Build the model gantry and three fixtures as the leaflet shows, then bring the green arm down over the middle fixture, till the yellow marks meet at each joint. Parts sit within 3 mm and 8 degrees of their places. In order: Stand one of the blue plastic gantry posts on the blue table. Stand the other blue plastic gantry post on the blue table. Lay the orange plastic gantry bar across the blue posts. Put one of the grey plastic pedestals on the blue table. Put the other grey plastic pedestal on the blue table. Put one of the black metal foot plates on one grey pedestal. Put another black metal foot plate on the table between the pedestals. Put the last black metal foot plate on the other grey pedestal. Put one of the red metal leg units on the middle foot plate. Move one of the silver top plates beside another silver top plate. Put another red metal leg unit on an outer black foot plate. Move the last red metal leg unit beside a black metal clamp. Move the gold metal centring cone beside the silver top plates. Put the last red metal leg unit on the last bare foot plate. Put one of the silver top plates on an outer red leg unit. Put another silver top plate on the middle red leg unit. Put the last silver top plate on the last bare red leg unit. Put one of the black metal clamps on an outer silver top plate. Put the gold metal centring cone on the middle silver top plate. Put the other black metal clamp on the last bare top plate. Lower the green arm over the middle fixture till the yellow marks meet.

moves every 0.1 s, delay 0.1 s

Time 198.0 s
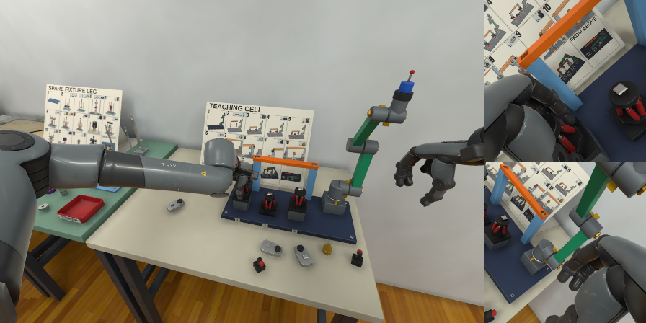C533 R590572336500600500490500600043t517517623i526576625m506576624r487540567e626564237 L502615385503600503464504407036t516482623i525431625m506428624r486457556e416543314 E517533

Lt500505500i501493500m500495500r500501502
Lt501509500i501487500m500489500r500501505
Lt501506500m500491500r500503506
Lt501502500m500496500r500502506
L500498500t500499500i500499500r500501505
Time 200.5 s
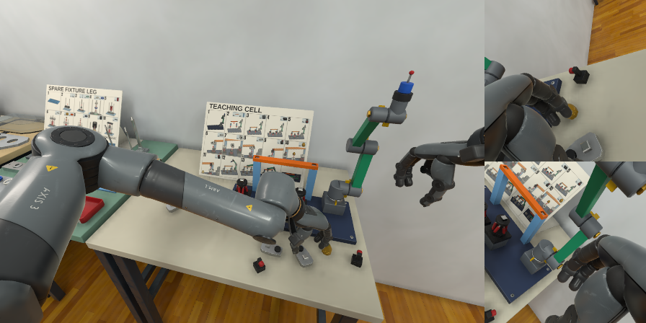C533 R590572336500600500490500600043t517517623i526576625m506576624r487540567e626564237 L543620337500600500406500467053t517489623i527419625m506418624r487460566e433545321 E517533

L500507498500502500500
L500515496500505500500
L499520496500505500500
L499521498
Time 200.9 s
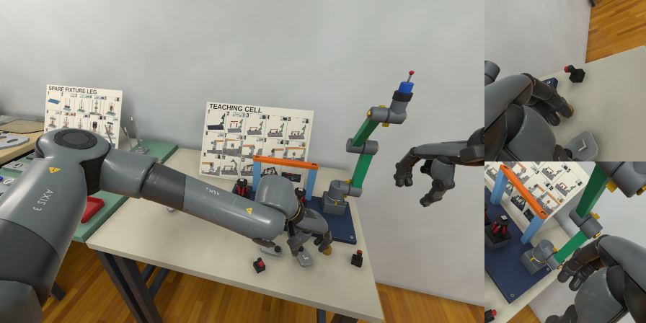C533 R590572336500600500490500600043t517517623i526576625m506576624r487540567e626564237 L543623337500600500404500471053t517489623i527419625m506418624r487460566e434547321 E517533

L499518499500501500500
L500514499
L500507500
hold
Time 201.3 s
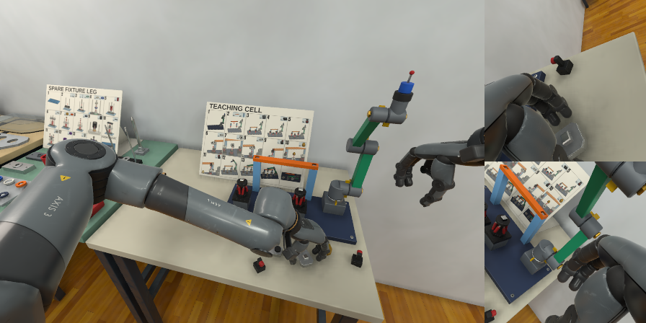C533 R590572336500600500490500600043t517517623i526576625m506576624r487540567e626564237 L543631336500600500404500473053t517489623i527419625m506418624r487460566e434551322 E517533

hold
L500500500
L500501500
L500502500
L500503500
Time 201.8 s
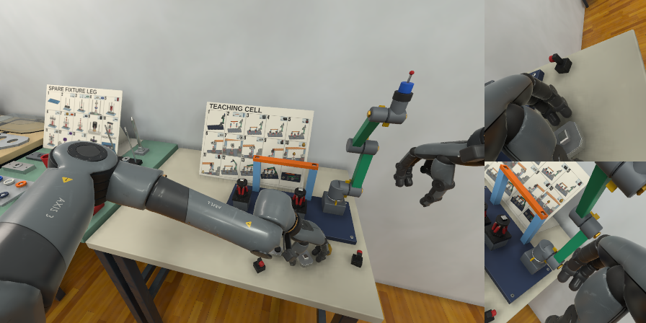C533 R590572336500600500490500600043t517517623i526576625m506576624r487540567e626564237 L543632336500600500404500473053t517489623i527419625m506418624r487460566e434552322 E517533

L500503500
L500500500
Li500499500
L500500500
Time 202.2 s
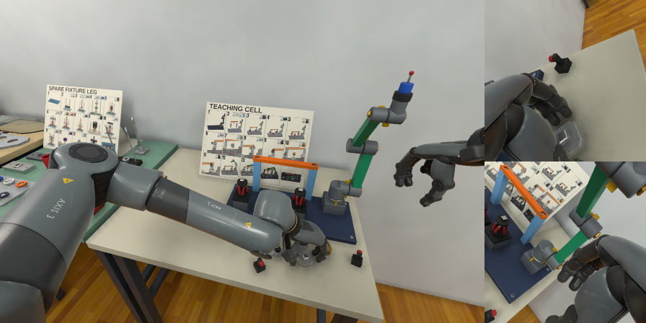C533 R590572336500600500490500600043t517517623i526576625m506576624r487540567e626564238 L543632336500600500404500473053t517489623i527419625m506418624r487460566e435552322 E517533

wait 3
Lt500496500i500504500m500504500
Lt500495500i500505500m500505500
Lt500495500m500505500
Lt500496500i500505500m500505500
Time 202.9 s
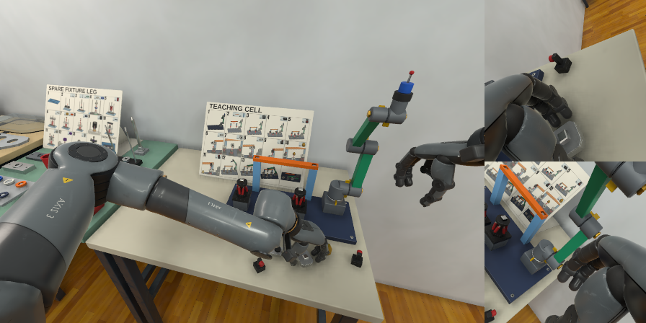C533 R590572336500600500490500600043t517517623i526576625m506576624r487540567e626564237 L543632336500600500404500473047t517486623i526421625m506421624r487460566e434552322 E517533

Lt500496500i500505500m500504500
Lt500496500i500505500m500504500
Lt500496500i500505500m500504500
Lt500496500i500505500m500504500
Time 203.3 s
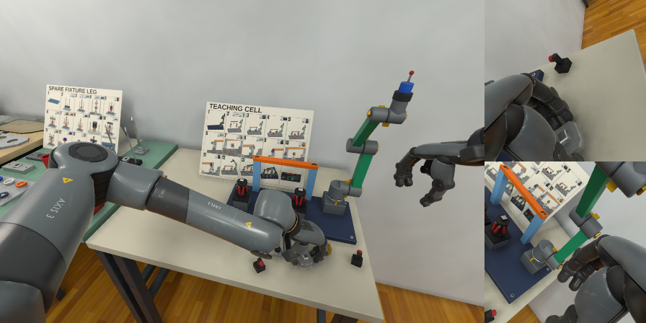C533 R590572336500600500490500600043t517517623i526576625m506576624r487540567e626564237 L543632336500600500404500473037t517481623i526427625m506427624r487460566e435552322 E517533

Lt500496500i500505500m500504500
Lt500498500i500501500m500501500
Lt501483496i499508498m500507497r500499499
Lt503469490i499515496m500513495r500500497
Lt504463486i499519494m500517493
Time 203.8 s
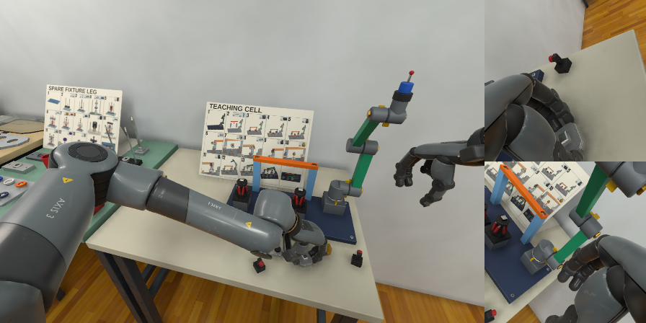C533 R590572336500600500490500600043t517517623i526576625m506576624r487540567e626564237 L543632336500600500404500473031t516478623i526430625m506430624r487460566e435552322 E517533

Lr500500497
Lt505463486i498521494m500519493r500500497
Lr500500497
Lr500500497
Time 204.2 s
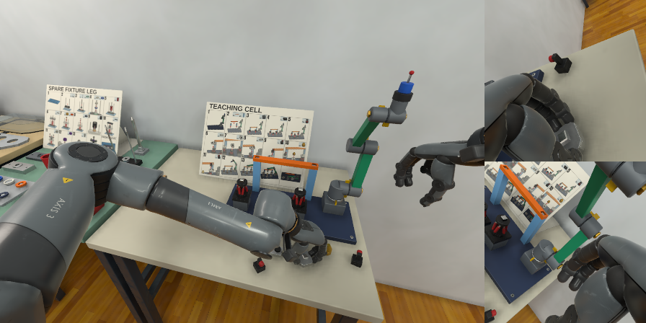C533 R590572336500600500490500600043t517517623i526576625m506576624r487540567e626564237 L543632336500600500404500473029t516476623i526431625m506430624r487460562e434552322 E517533

L499497501
L497487502500499500500r500499497
L494477507500497500500
L485472517500492500500
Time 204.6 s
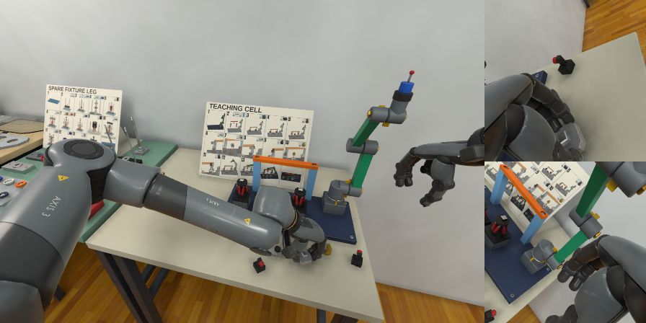C533 R590572336500600500490500600043t517517623i526576625m506576624r487540567e626564237 L542628337500600500404500472029t516477623i526431625m506430624r487459558e434551321 E517533

L476470526500486500500r500499499
L469469533500481500500
L468469535500477500500e477481489
L468469536499474501500
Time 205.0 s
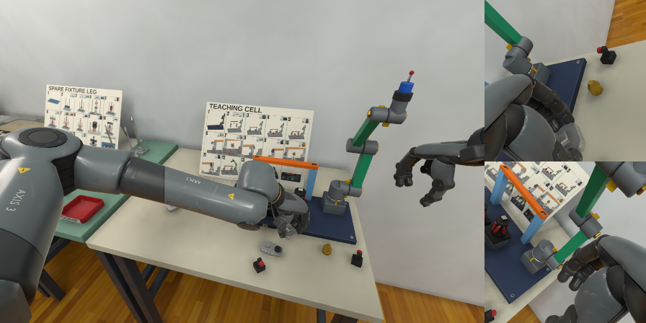C533 R590572336500600500490500600043t517517623i526576625m506576624r487540567e626564237 L531616349500600500413500450029t516477623i526431625m506431624r487458557e425544318 E517533

L468469536499472501500
L467469536500472500500
L467470537500472500500
L466472538500473501500
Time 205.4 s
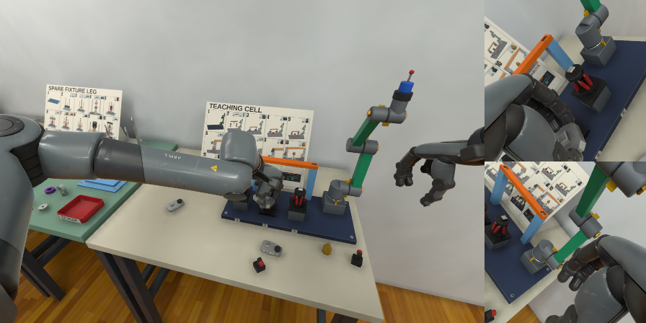C533 R590572336500600500490500600043t517517623i526576625m506576624r487540567e626564237 L516602365501600499441500420029t516477623i526431625m506431624r487458557e417537314 E517533

L466476538500476501500
L469480535500480501500e498492497
L473484531500485500500e500492498
L480489523500490500500
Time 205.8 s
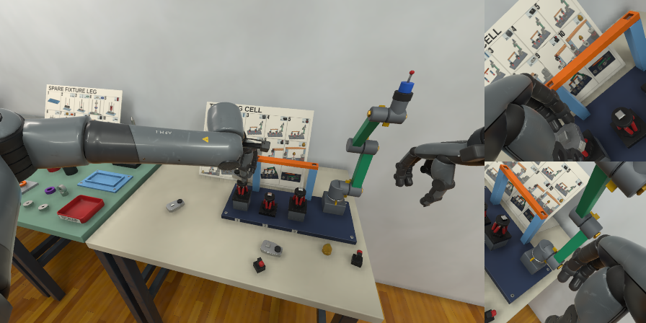C533 R590572336500600500490500600043t517517623i526576625m506576624r487540567e626564237 L503592380501600499471499404029t516477623i526431625m506431624r487458557e415534312 E517533

L487493514500494501500
L494496507
hold
hold
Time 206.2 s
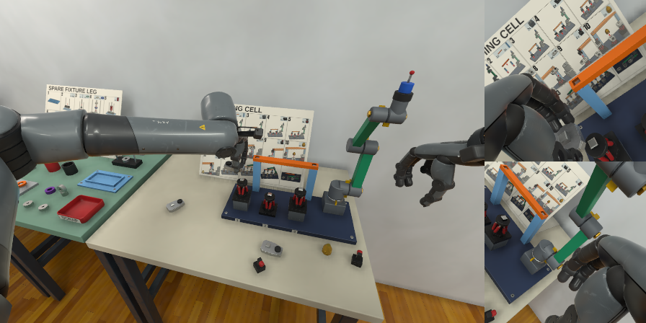C533 R590572336500600500490500600043t517517623i526576625m506576624r487540567e626564237 L498590386500600498478499402029t516477623i526431625m506431624r487458557e415533311 E517533

L503506499
L505512500500501499500
L507516500
L507515500500500499500
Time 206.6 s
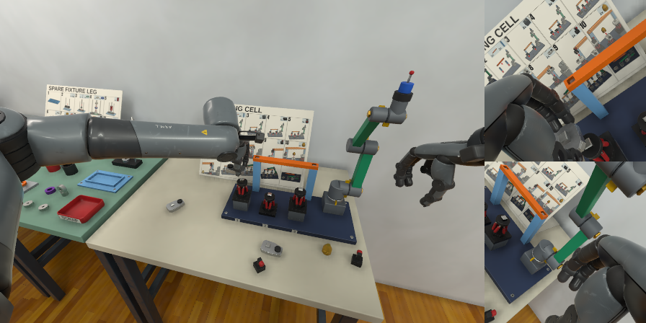C533 R590572336500600500490500600043t517517623i526576625m506576624r487540567e626564237 L499593386501600499477499403029t516477623i526431625m506431624r487458557e416534312 E517533

L505514500500500499500t507463485r500499500
L502512500
L500509500
L500506500
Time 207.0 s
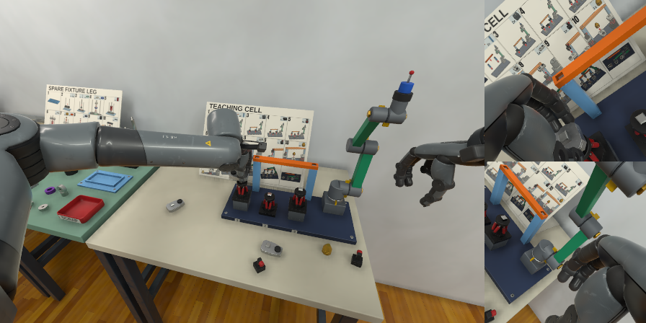C533 R590572336500600500490500600043t517517623i526576625m506576624r487540567e626564237 L501599386502600498477499403029t518477623i526431625m506431624r486457557e417537314 E517533

L500504500
L500503499
hold
Lt503463486i498521493
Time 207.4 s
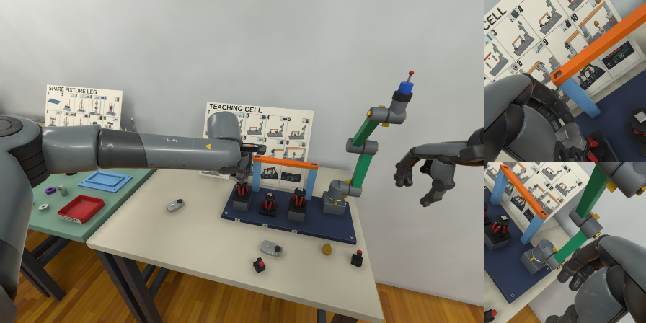C533 R590572336500600500490500600043t517517623i526576625m506576624r487540567e626564238 L501600386502600499477499403029t518476623i526430625m506431624r486457557e417538314 E517533

hold
hold
L500499500
L500496499
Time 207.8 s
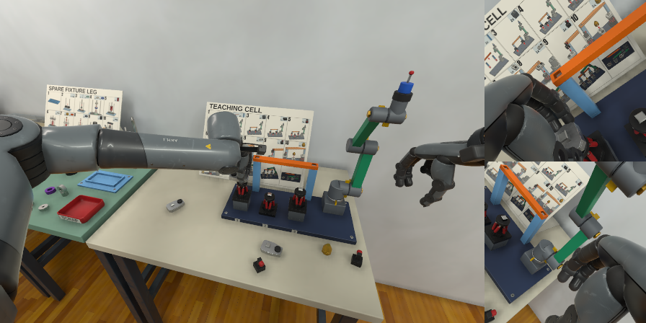C533 R590572336500600500490500600043t517517623i526576625m506576624r487540567e626564238 L501600386502600499477499403029t517477623i526431625m506431624r486457557e417538314 E517533

hold
L499498499
L499501499
L500503499
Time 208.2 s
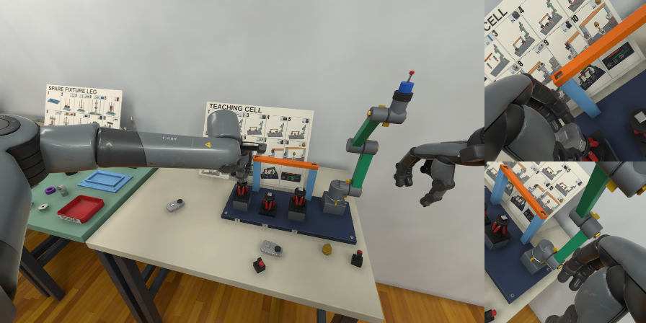C533 R590572336500600500490500600043t517517623i526576625m506576624r487540567e626564237 L501599386502600499477499403029t517477623i526431625m506431624r486457557e417537314 E517533

L500504500
L500503500
hold
hold
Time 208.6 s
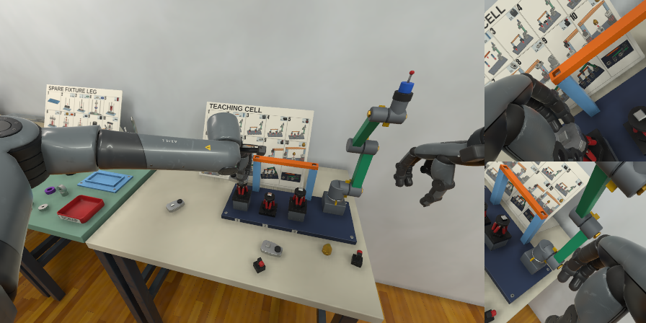C533 R590572336500600500490500600043t517517623i526576625m506576624r487540567e626564237 L501601385502600498477499403029t517477623i526431625m506431624r486457557e417538314 E517533

L500500500
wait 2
L500502499
L500503499
L500504500
L500503500
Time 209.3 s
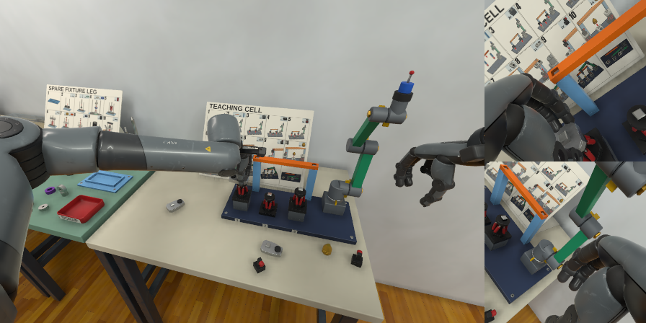C533 R590572336500600500490500600043t517517623i526576625m506576624r487540567e626564237 L501602385502600498477499403029t517477623i526431625m506431624r486457557e417538314 E517533

hold
hold
hold
Lt502480495i499510497m500509497
L499501500t500499500i500500501m500501500
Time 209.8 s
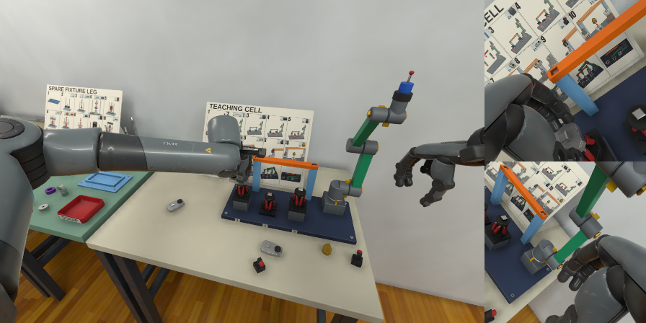C533 R590572336500600500490500600043t517517623i526576625m506576624r487540567e626564237 L501602386502600499477499403029t517477623i526431625m506431624r486457557e417538314 E517533

Lt500501500i500499500m500499500
L500501500t500501500i500499500m500498500
Lt500501500i500498500m500498500
Lt500502500i500497500m500498500
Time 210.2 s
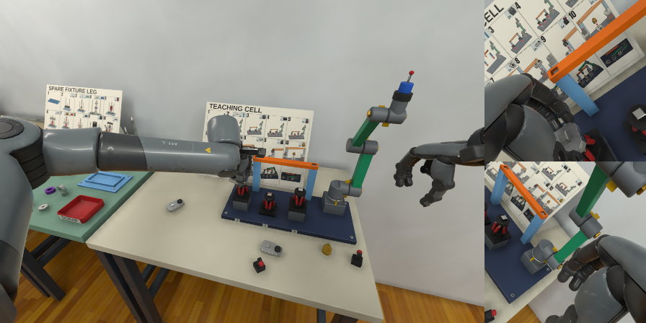C533 R590572336500600500490500600043t517517623i526576625m506576624r487540567e626564237 L501602386502600499477499403034t516480624i526429625m506429625r486457557e417538314 E517533

Lt500507500i501492500m500492500r500501504
Lm500493500r500501505
Lt500504500r500501505
Lr500501505
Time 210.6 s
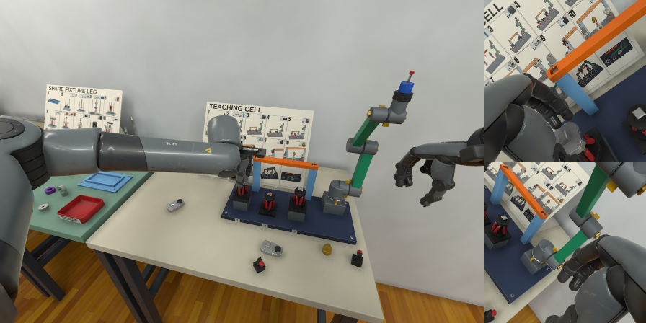C533 R590572336500600500490500600043t517517623i526576625m506576624r487540567e626564237 L501602385502600498477499403046t516485624i526422625m506422625r487458560e417538314 E517533

R497502500500499500500t499496500i500504500m500504500 L499496500t500499500i500501500m500501500r500501504
R488508501500497500500t499490500i501510500m500510500 L497485500r500501504e498491497
R478515503500494500500t500485500i501514500m500515500 L490476500500498500500t500498500e495486494
R467522504500489500500t500488500i501512500m500512500 L472475500500492500500
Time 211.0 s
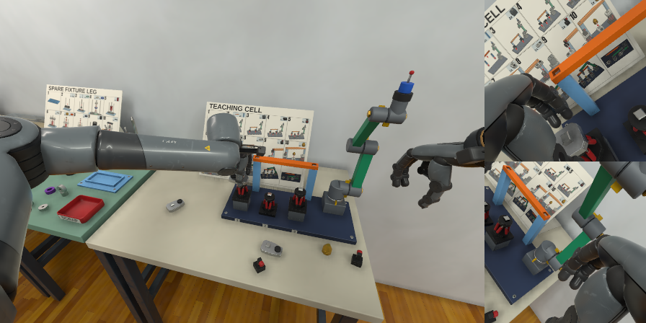C533 R588574336500600500488500599051t517513623i527581625m506581625r487540567e625565238 L500600385502600498477499403047t516485624i526421625m506422625r487459566e417537313 E517533

R458528505500484500500 L455483500500485500500
R453531505500480500500 L444498501500478501500
R451533506501477500500 L442514501500474501500
R451534506501475500500 L446527501500471501500
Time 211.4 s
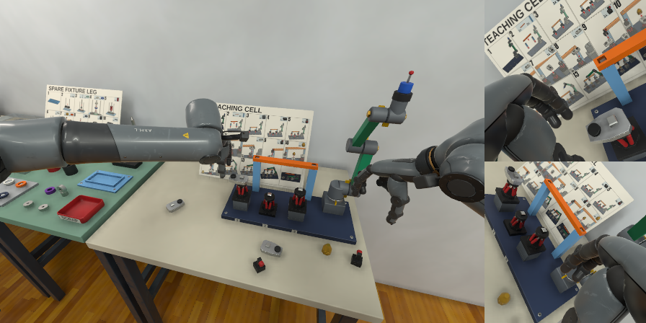C533 R571585338500600500466500594074t517501623i528592625m506592625r487540567e622571244 L483593386502600499498499400046t516484624i526422625m506422625r487460567e408534307 E517533

R452534506500474500500 L449534502500470501500e491506494
R451533506500474500500 L450536502500471501500
R451533506500475501500 L450535501500473502500
R451533505500476501500 L453534500499477502500
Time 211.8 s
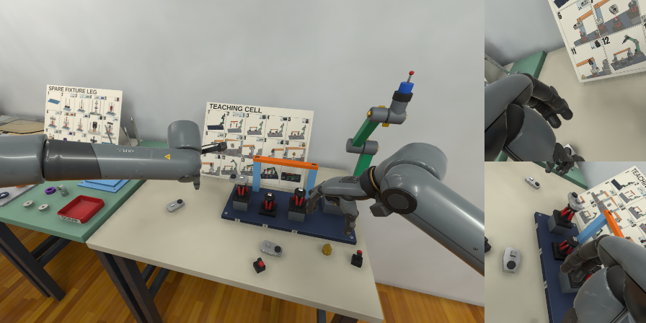C533 R550600341501600500433501574075t517501623i528592625m506592625r487540567e615579254 L460606386502600500540500409045t516484624i526422625m506422625r487460567e402537303 E517533

R452532506501478500500 L460529501500482501500
R457530505501482500500 L471521501500488500500
R463525504501486501500 L481513500500493500500
R473519502500491501500 L491506500
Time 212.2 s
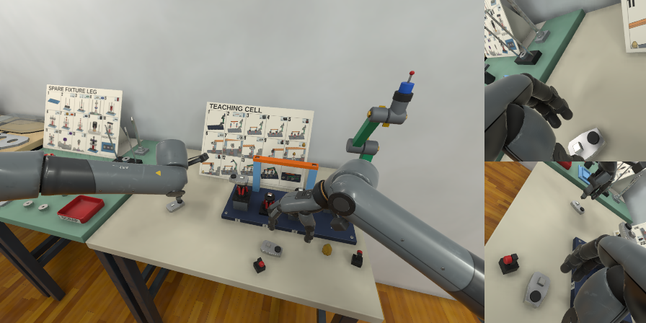C533 R530614343501600500413501549075t517501623i528592625m506592625r487540567e604585264 L443619386501600500564500423045t516484624i526422625m506422625r487460567e400541302 E517533

R482512502500495500500
R491505501
R498501500
hold
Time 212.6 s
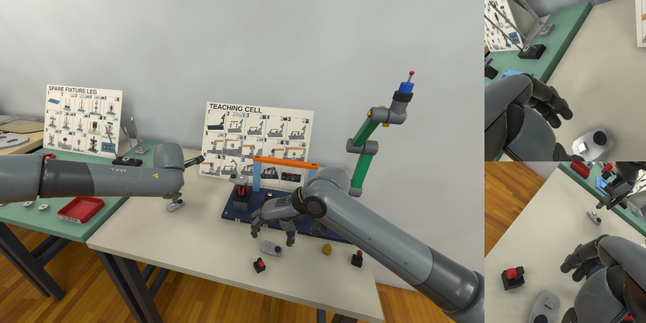C533 R521620344500600500408501540075t517501623i528592625m506592625r487540567e598587268 L441620387501600500566500425045t516484624i526422625m506422625r487460567e400541301 E517533

hold
R501508499
R501516499
R501521499
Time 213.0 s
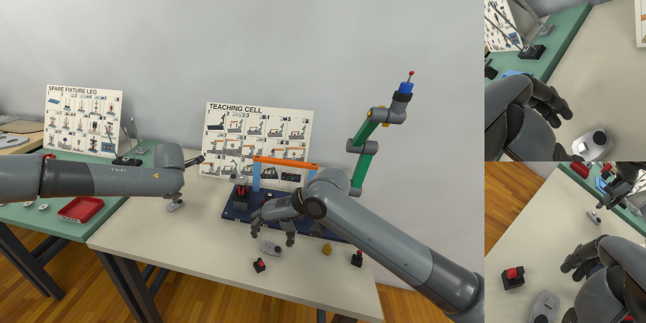C533 R521621344500600500408500540075t517501623i528592625m506592625r487540567e598587268 L441620387500600500566500425045t516484624i526422625m506422625r487460567e400541302 E517533

R500521500
R500519500
R500514500
R500507500
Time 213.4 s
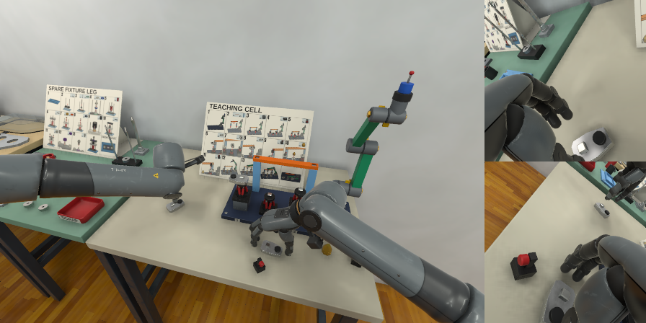C533 R521630344500600500408500540075t517501623i528592625m506592625r487540567e597590266 L441620387500600500566500425045t516484624i526422625m506422625r487460567e400541301 E517533

hold
R501501500
hold
R501501500500500500500t500504500i500498500m500497500
Rt500506500i500496500m500495500
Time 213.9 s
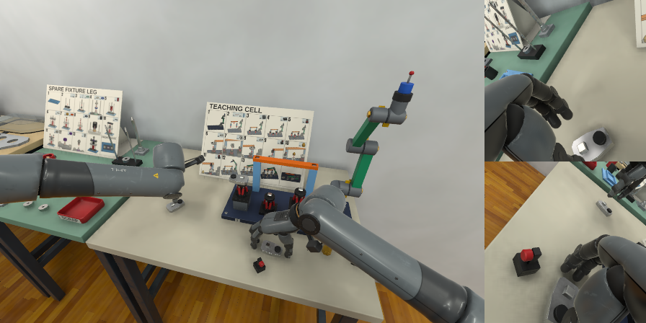C533 R521632344500600500408500540075t517501623i528592625m506593624r487540567e597591266 L441620387501600500566500425045t516484624i526422625m506422625r487460567e400541302 E517533

Rt500506500
Rt500506500i500496500m500495500
Rt500506500i500496500m500495500
Rt500506500i500496500m500495500
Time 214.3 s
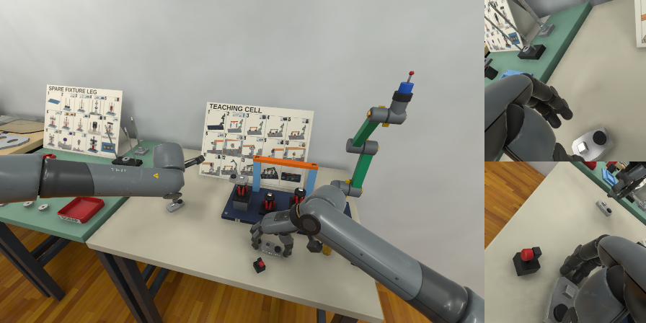C533 R521632344500600500408500540064t517507623i527588625m506587624r487540567e597591266 L441620387500600500566500425045t516484624i526422625m506422625r487460567e400541302 E517533

Rt500506500i500496500m500495500
Ri500496500m500495500
Rt500505500i500495500m500495500
Rt501500500m500501500
Ri500501500m500500501
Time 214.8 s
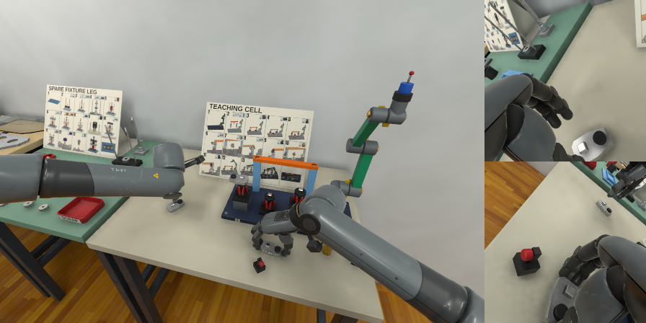C533 R521632344500600500408500540056t517510623i527582625m506583624r487540567e597591266 L441620387501600500566500425045t516484624i526422625m506422625r487460567e400541302 E517533

Rt501515499i500494500m500493499r500500499
Rt502530495i499487499m500485497r500500497
Rt503540490i498480497m500480495
Rr500500497
Rt503539489i498479496m500479494r500500497
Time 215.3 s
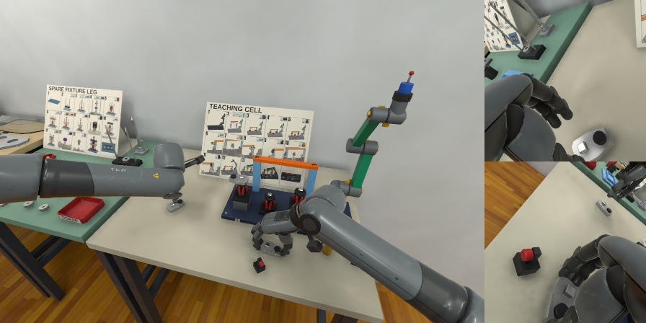C533 R521632344500600500408500540051t517513623i527582625m506581625r487540564e597591266 L441620387501600500566500425045t516484624i526422625m506422625r487460567e400541302 E517533

Rr500500497
R500501500r500500497
hold
R500499500r500501497
R500490501500501500500
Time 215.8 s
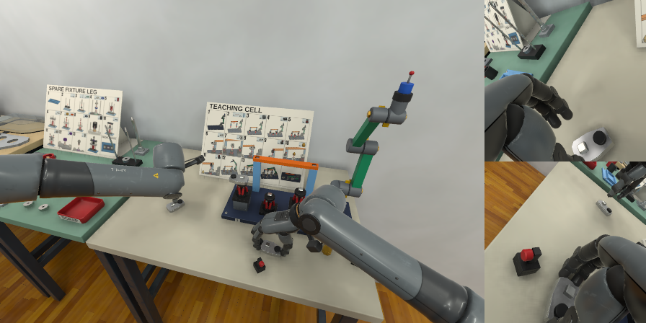C533 R521632344500600500408500540051t516514623i527581625m506581624r487540560e597591266 L441620387501600500566500425045t516484624i526422625m506422625r487460567e400541302 E517533

R500478503500504500500
R500471507501513500500r500501499
R501469513501521501500
R502474518500526501500
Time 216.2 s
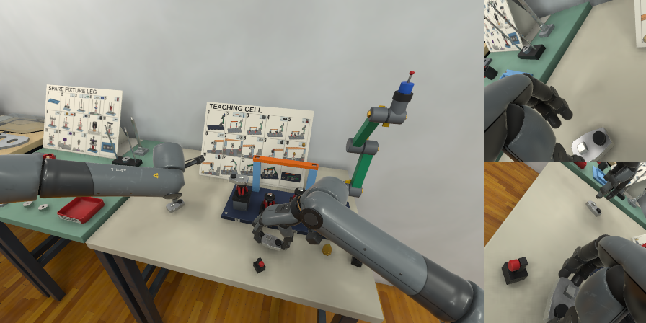C533 R521625345500600500413500549051t516514623i527581625m506581624r487541558e598589267 L441620387500600500566500425045t516484624i526422625m506422625r487460567e400541301 E517533

R501479521500528500500r500501499
R501483523500529500500
R501485522501530500500
R502486521501530500500
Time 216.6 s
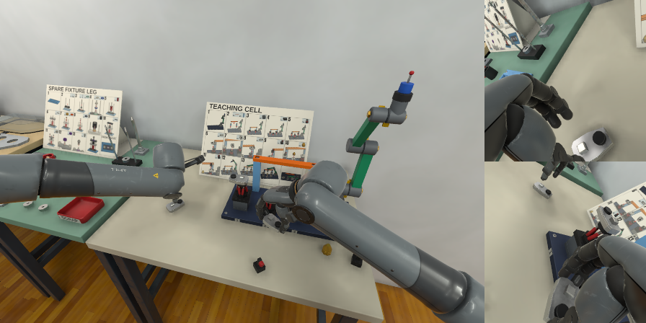C533 R522615354500600500439500580051t516514623i527581625m506581624r486543557e595588270 L441620387500600500566500425045t516484624i526422625m506422625r487460567e400541301 E517533

R502485522501529500500
R501484523501529500500
R501484523501529500500
R501485523500526499500
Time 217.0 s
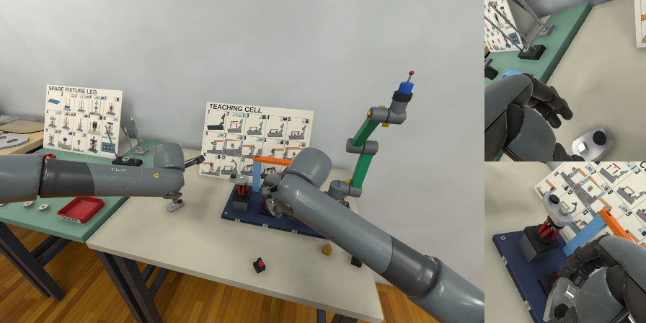C533 R523608364499600501480499598051t516514623i527581625m506581624r486543556e588586276 L441620387500600500566500425045t516484624i526422625m506422625r487460567e400541302 E517533

R501485522500523499500t505539488e478484518
R501487519501518499500
R502490515501512499500
R501494509500506500500
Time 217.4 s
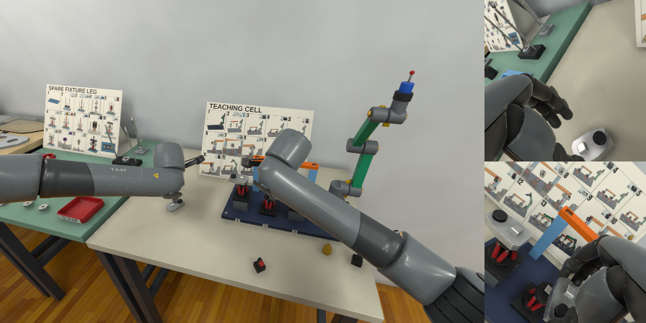C533 R524602373500600502514498599051t516514623i527581625m506581624r486543556e578580283 L441620386500600500566500425045t516484624i526422625m506422625r487460567e400541301 E517533

R500497503
hold
hold
R498506500501500500500
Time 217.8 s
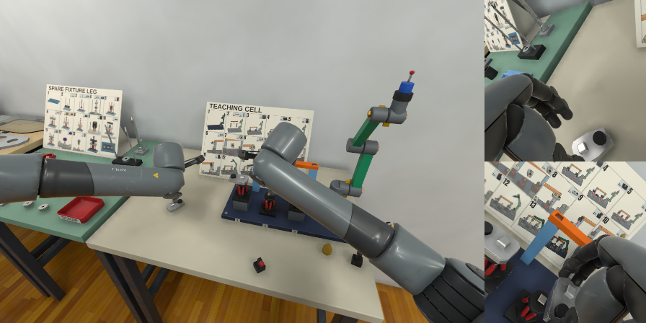C533 R524600376500600502520498598051t516514623i527581625m506581624r486543556e576579285 L441620387500600500566500425045t516484624i526422625m506422625r487460567e400541301 E517533

R495512501502501500500
R494515502
R494515501502501500500
R496513500
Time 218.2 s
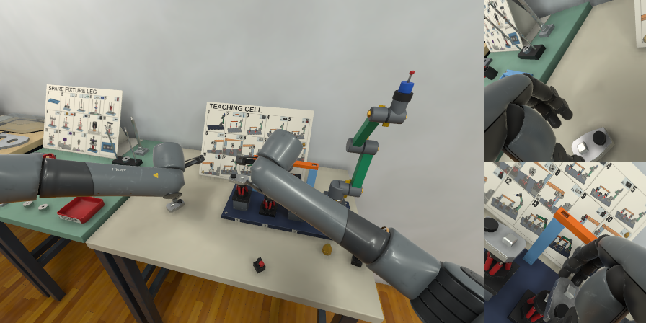C533 R522604376500600503521497598051t516514623i527581625m506581624r486543556e575581284 L441620387500600500566500425045t516484624i526422625m506422625r487460567e400541301 E517533

R498511500
R499508500
R500506500
R500504500
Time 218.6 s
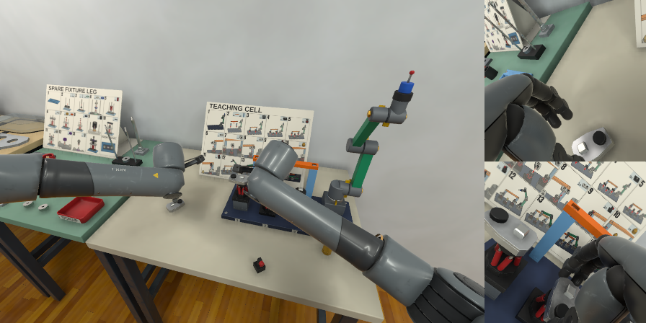C533 R521609377500600505521495598051t516514623i527581625m506581624r486543556e574583283 L441620387500600500566500425045t516484624i526422625m506422625r487460567e400541301 E517533

R500503500
hold
R500501500t506539489
hold
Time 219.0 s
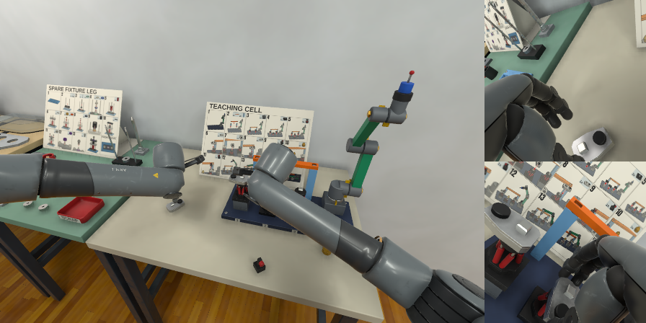C533 R521611377500600505521495598051t516514623i527581625m506581624r486543556e574584283 L441620387500600500566500425045t516484624i526422625m506422625r487460567e400541301 E517533

hold
R500501499
R500503499
R500504500
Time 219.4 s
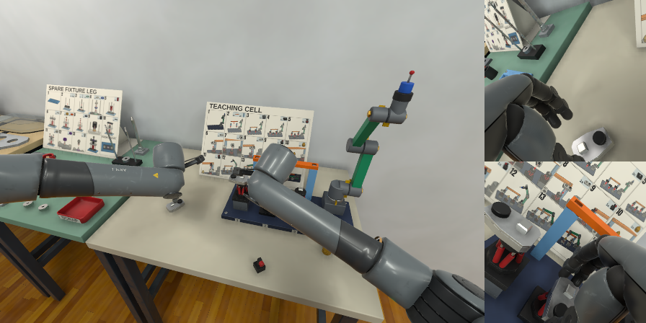C533 R521611377500600505521495598051t518513623i527581625m506581624r486543556e574584283 L441620387500600500566500425045t516484624i526422625m506422625r487460567e400541301 E517533

R500503500
Rt503540489
L500500500
hold
hold
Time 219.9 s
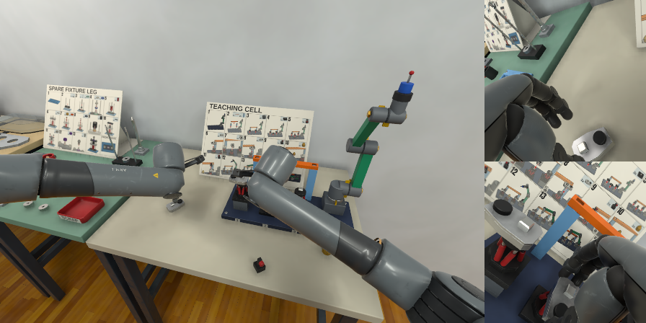C533 R521612377500600505521495598051t518513623i527581625m506581624r486543556e574584283 L441620387501600500566500425045t516484624i526422625m506422625r487460567e400541302 E517533

Rt501521497i499490499m500489498
R500501500t501500500i500499500m500499500
Rt500499500i500501500m500501500
Rt500499500i500502500m500502500
R500501500t500499500i500502500m500502500
Rt500498500i500502500m500502500
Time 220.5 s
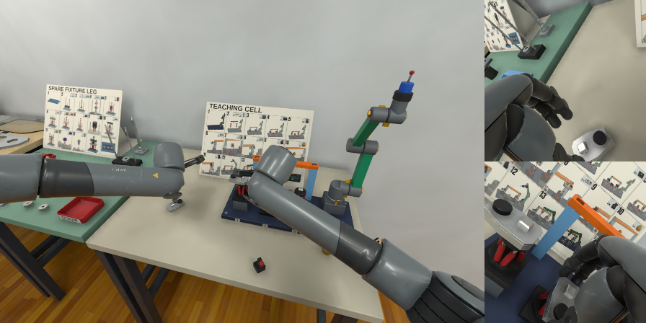C533 R521612377500600505521495598056t518510623i527583625m506583624r486543556e574584283 L441620386500600500566500425045t516484624i526422625m506422625r487460567e400541301 E517533

Rt500491499i501508500m500508500r500499504
Rt500492500i501508500m500509500r500499505
Rt499495500i500504500m500505500r500499505
Rm500501500r500499505 L500502500t500503500i500497500m500497500
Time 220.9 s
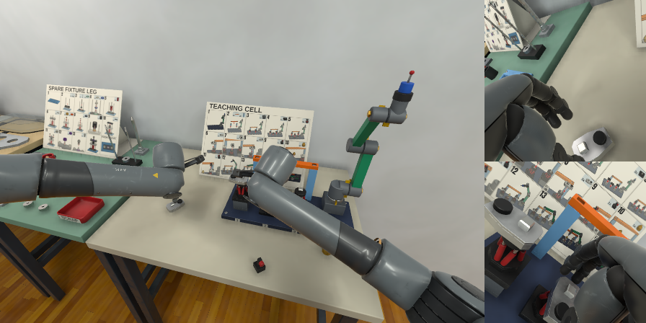C533 R521612377500600505521495598070t518504623i528590625m506590624r487542560e574584283 L441620386501600500566500425045t516484624i526422625m506422625r487460567e400541301 E517533

Rt500501500i500499500m500499500r500499505 L499509500500501500500t500504500
Rt500501500i500499500r500499504 L499516500500502500500m500497500e503501503
Rm500499500 L499521500500502501500e503505504
L500521500e502509504
